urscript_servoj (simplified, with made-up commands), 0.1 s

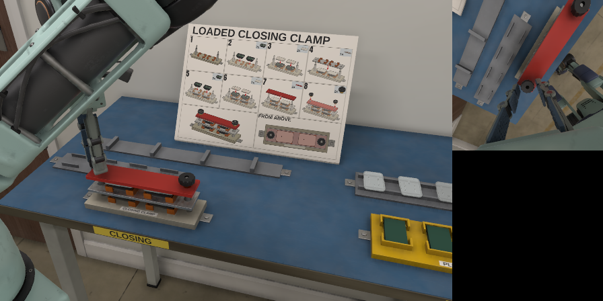R joints 45 52 94 131 -57 69 -77, 335 147 108, 0 0 -100, -38 -92 0, 42. Torso joints 318. Base. Camera -45 -455 549, 68 50 -54, 59 -81 0
servoj([0.7927, 0.9075, 1.6443, 2.2805, -0.9970, 1.2084, -1.3440])
rq_move(177)
set_torso([0.318])
set_base([0.000, 0.000, 0.0000])

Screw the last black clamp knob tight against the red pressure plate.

servoj([0.7803, 1.0030, 1.6836, 2.2814, -1.0595, 1.2918, -1.7713])
